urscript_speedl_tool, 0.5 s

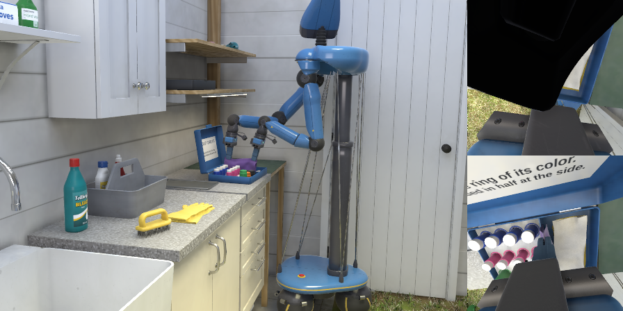R -23 427 2987, -11 99 -1, 31 5 95, 2. L 125 427 2939, -25 97 2, 32 6 95, 2. Base. Camera 538, 0 14 99, 100 -1 0

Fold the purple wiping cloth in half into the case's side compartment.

speedl(in_tool([-0.002, 0.053, 0.036, 0.08, -0.04, 0.00]), a=5) # right
rq_move(255) # right
speedl(in_tool([-0.007, 0.053, 0.035, 0.07, -0.05, 0.02]), a=5) # left
rq_move(255) # left
set_base([0.000, 0.000, 0.000])
